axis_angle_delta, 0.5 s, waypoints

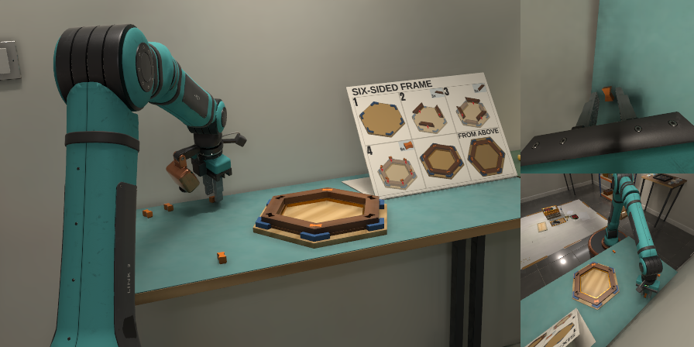R 849 -182 24, 32 -1 -95, -79 -55 -26, 31. Camera -580 -197 455, 96 -7 -26, -9 -99 -6

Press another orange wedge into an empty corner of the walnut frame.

position: -0.1 0.0 -0.2; gripper: 2.5
